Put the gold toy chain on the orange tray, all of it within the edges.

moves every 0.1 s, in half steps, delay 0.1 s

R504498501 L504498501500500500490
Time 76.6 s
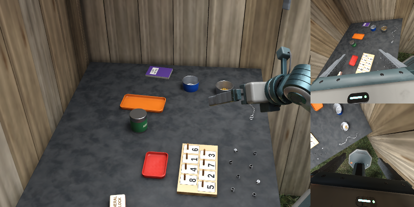C536 R619642586500600500572500569128e666505599 L546662469459563566591523534128e645663407

L503500507
L503506517500500500489
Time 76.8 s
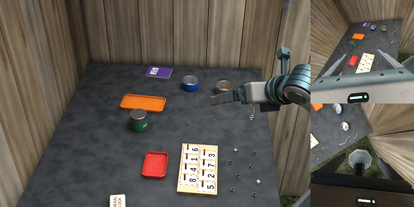C536 R619642586500600500572500569128e666505600 L546662470459563566591523534118e645663407

L504516539
L506528564500500500490
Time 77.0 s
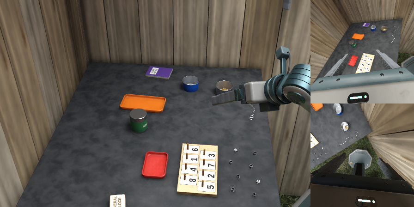C536 R619642586500600500572500569128e666505600 L546663472459563566591523534107e644664408

L508540588
L509548609500500502489
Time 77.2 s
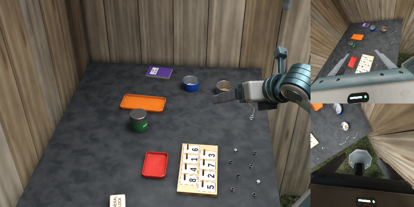C536 R619642586500600500572500569128e666505600 L546666478459563566591523534097e644666411

L511554621500500500500
L512556628500500500490
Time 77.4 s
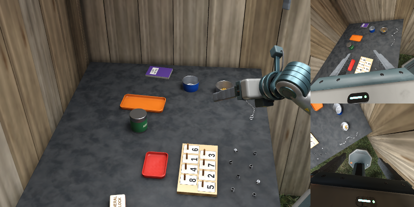C536 R619642586500600500572500569128e666505600 L547671488459563566591523534086e643671417

L513558630498498498500
L515558630496498497489e485558601
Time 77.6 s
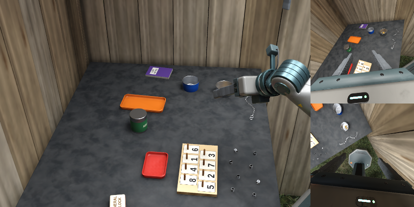C536 R619642586500600500572500569128e666505599 L547676499459563566591523534077e642675424

L517558629493496493500
L518558627487494490490
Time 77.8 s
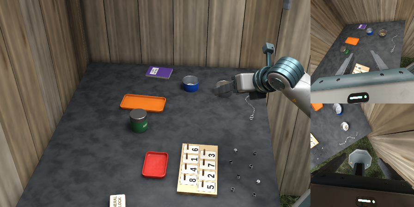C536 R619642586500600500572500569128e666505599 L548681509460565565591522535066e641680432

L520558627482490485500
L520558625479488480489
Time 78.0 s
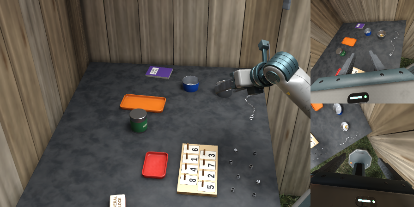C536 R619642586500600500572500569128e666505599 L550686520461569561591520536056e638684442

L522560625476486476500
L524560624472484473490
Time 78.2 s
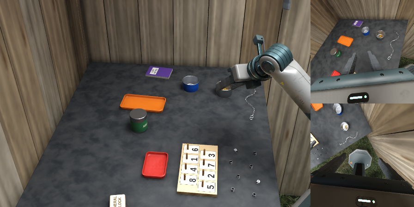C536 R619642586500600500572500569128e666505599 L551691530463575555591517538045e634688453

L527558622468482470500
L527556620466482470490e460510682
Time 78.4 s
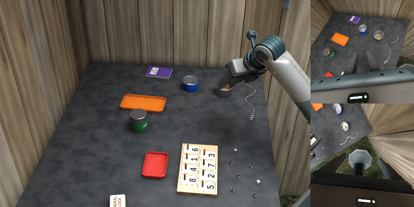C536 R619642586500600500572500569128e666505599 L553697541467582547590513542035e630690466

L529556620466482470500e488498707
L531556621468482470500e518484726
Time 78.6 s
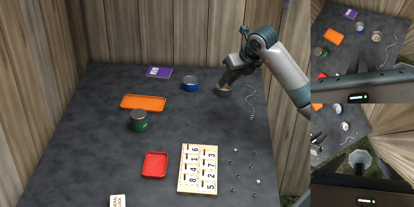C536 R619642586500600500572500569128e666505599 L554702550472589537589509545025e628690482

L535558621469482469500e530468724
L535558617469482469500e507460681
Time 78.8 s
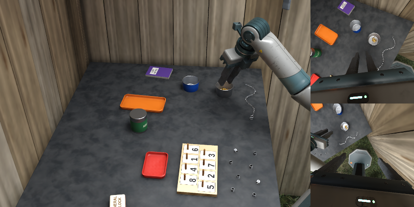C536 R619642586500600500572500569128e666505599 L557707560479594528587505549025e630688501

L531556606468484472500e475460628
L524554589472484475500e457464590
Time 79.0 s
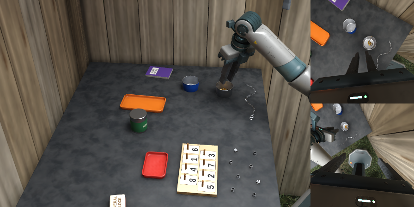C536 R619642586500600500572500569128e666505599 L559712570486597518585502553025e630685513

L516544563477488480500
L511532542484490485500
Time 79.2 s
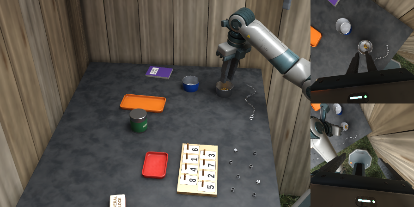C536 R619642586500600500572500569128e666505599 L561716576492599510582501557025e626682520

L508518526
hold
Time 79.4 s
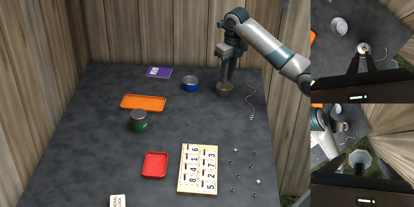C536 R619642586500600500572500569128e666505599 L561718579496600506581500558025e625681523

hold
L502498500500500500500
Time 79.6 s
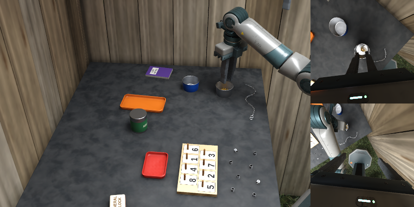C536 R619642586500600500572500569128e666505599 L561719580496600506581500559025e625680523

hold
hold
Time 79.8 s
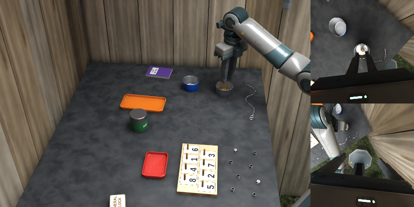C536 R619642586500600500572500569128e666505599 L561719580496600506581500559025e625680523

L500504498496500497500
L500510498493500495500
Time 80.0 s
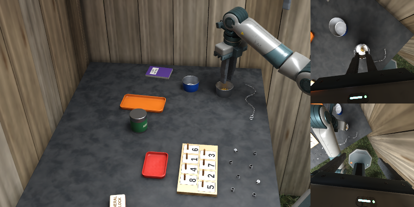C536 R619642586500600500572500569128e666505599 L561719580496600505581500559025e624680524

L500522498491500492500e489488520
L500532500491500494500e493490519
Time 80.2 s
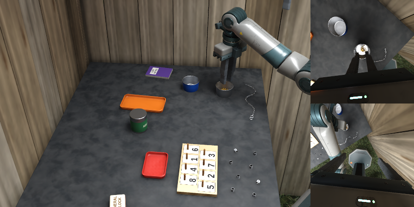C536 R619642586500600500572500569128e666505599 L561720580498600502581500559025e623679525

L502540500
L502540500
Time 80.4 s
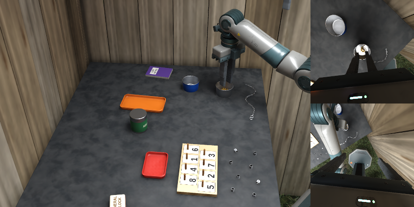C536 R619642586500600500572500569128e666505599 L561724580500600500581500559025e623679526

L502534498
L502526498500500500504
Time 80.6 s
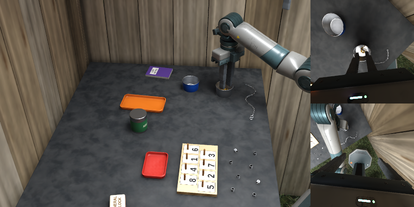C536 R619642586500600500572500569128e666505599 L561727580500600500581500559025e624679526

L502522498
L502520500
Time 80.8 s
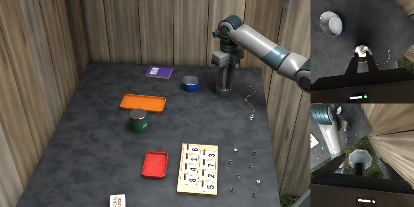C536 R619642586500600500572500569128e666505599 L561729580500600500581500559029e624679525

L502520500
L502518500
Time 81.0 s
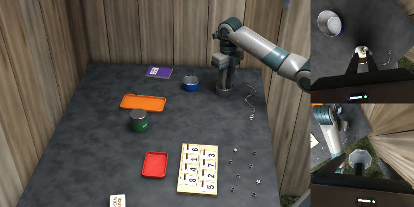C536 R619642586500600500572500569128e666505599 L561731580500600500581500559029e624680525

L502512498
L502508498
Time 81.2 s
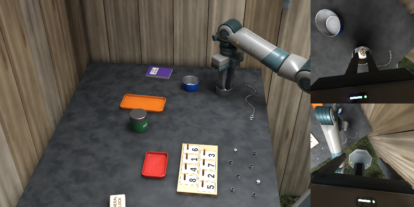C536 R619642586500600500572500569128e666505599 L561732580500600500581500559029e624680525

hold
hold
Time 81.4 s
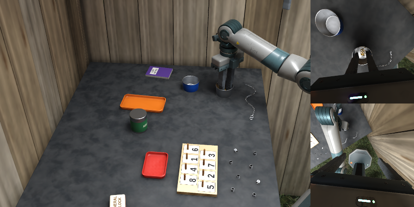C536 R619642586500600500572500569128e666505599 L561732580500600500581500559028e624680525

hold
L502504500500500500497
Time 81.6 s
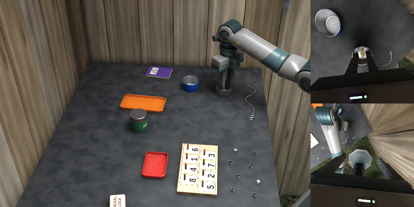C536 R619642586500600500572500569128e666505599 L561733580500600500581500559029e624680525

hold
L502500498500500500497
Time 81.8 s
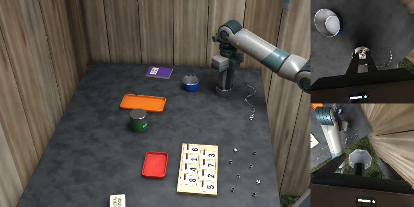C536 R619642586500600500572500569128e666505599 L561733580500600500581500559025e625680525

hold
L502498498500500500497
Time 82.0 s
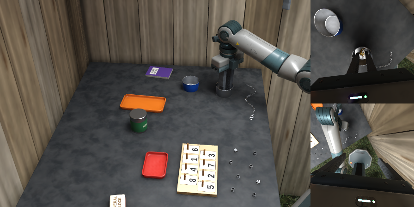C536 R619642586500600500572500569128e666505599 L561733580500600500581500559023e625680525

hold
L502498500500500500497
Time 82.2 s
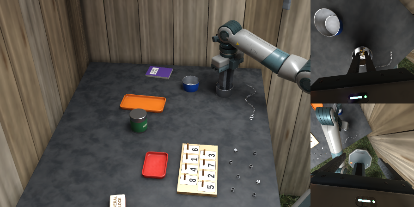C536 R619642586500600500572500569128e666505599 L561733580500600500581500559020e625680525

hold
L502498498500500500497
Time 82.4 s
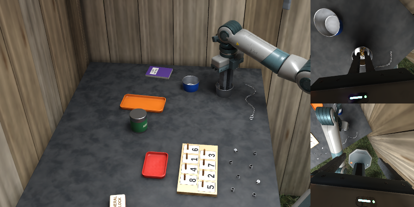C536 R619642586500600500572500569128e666505599 L561733580500600500581500559017e625680525

hold
L502498498500500500497
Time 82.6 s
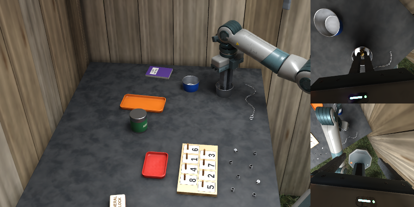C536 R619642586500600500572500569128e666505599 L561733580500600500581500559014e625680525

hold
L502498500500500500497
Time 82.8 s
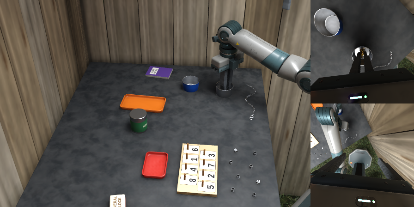C536 R619642586500600500572500569128e666505599 L561733580500600500581500559012e625680525

hold
hold
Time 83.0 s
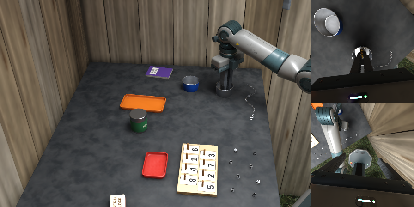C536 R619642586500600500572500569128e666505599 L561733580500600500581500559010e624680525

hold
hold
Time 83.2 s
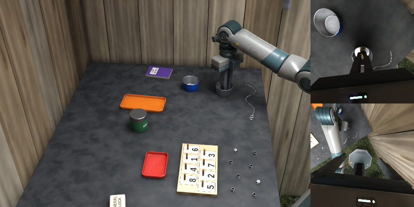C536 R619642586500600500572500569128e666505599 L561733580500600500581500559010e624680525

hold
L504496499
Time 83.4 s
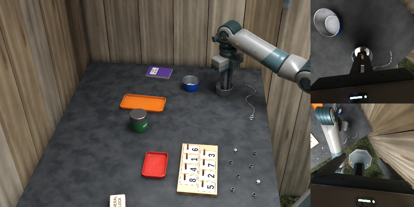C536 R619642586500600500572500569128e666505599 L561733580500600500581500559010e624680525

hold
hold
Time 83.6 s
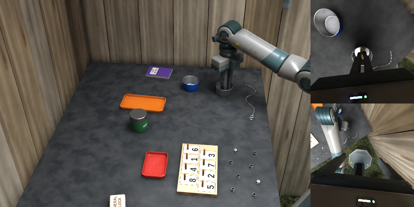C536 R619642586500600500572500569128e666505599 L561733580500600500581500559010e625680525

hold
L502498498500500502497
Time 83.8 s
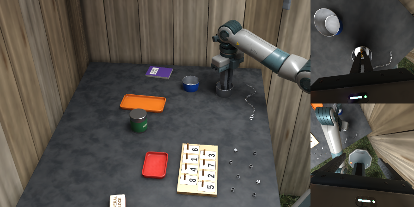C536 R619642586500600500572500569128e666505599 L561733580500600500581500559010e625680525

L502494498502500502500
L502488498506500503500e494504485
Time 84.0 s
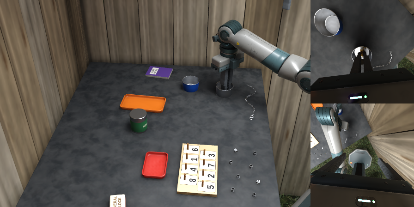C536 R619642586500600500572500569128e666505599 L561733580500600500581500559009e625680525

L500472498512500504500e498508477
L500452498521500508500e504514466
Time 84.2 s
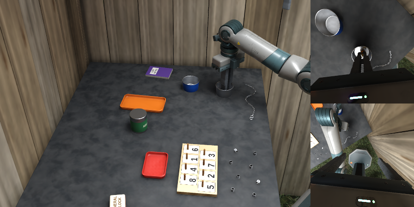C536 R619642586500600500572500569128e666505599 L561731580499600502581499559008e625681523

L498428498529500511500e511518459
L496404499538500514500e519520459
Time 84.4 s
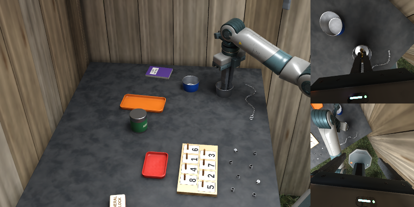C536 R619642586500600500572500569128e666505599 L561726580496599510581497558008e626682520

L494388499542500517500e524518465
L492378499546500518500e525514474
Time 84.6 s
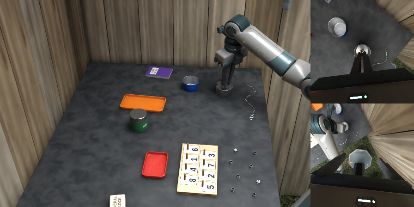C536 R619642586500600500572500569128e666505599 L561718580492597521581494558008e628684516

L490372496546500518500e521510481
L490372496546500518500e518506487
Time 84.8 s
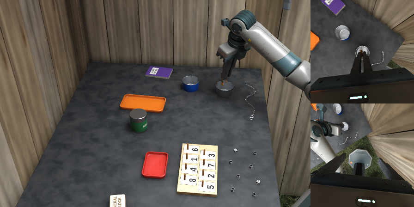C536 R619642586500600500572500569128e666505599 L560708579487593534582491557008e631685514

L490370498546500518500e515504492
L490370498548500518500e513502496
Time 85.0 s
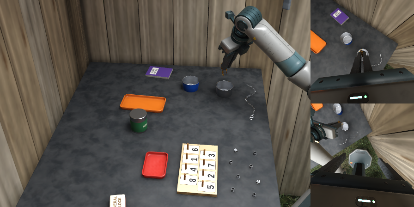C536 R619642586500600500572500569128e666505599 L559697579482587545582488556008e632685513

L490376498546500516500e502504488
L490386496542500515500e494504485
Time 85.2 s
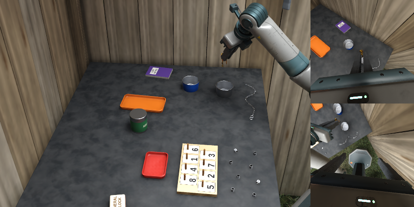C536 R619642586500600500572500569128e666505599 L558687579478579557583485554008e633686512

L492404499534500514500e492502487
L496430499525500510500
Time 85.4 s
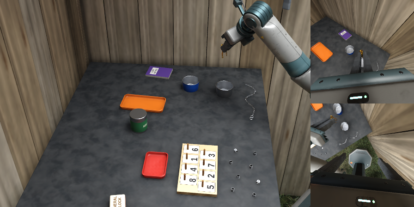C536 R619642586500600500572500569128e666505599 L557678579475572565584483552008e632686511

L498454500517500507500
hold
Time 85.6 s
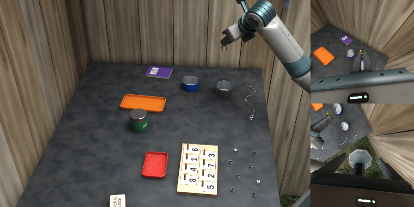C536 R619642586500600500572500569128e666505599 L557674579473568569584482551008e633686510

hold
hold
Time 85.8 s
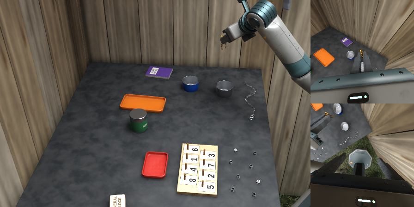C536 R619642586500600500572500569128e666505599 L556673579473566570584481551008e633686510

hold
hold
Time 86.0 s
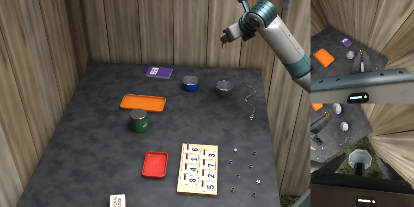C536 R619642586500600500572500569128e666505599 L556673579473566570584481551008e633686510

hold
hold
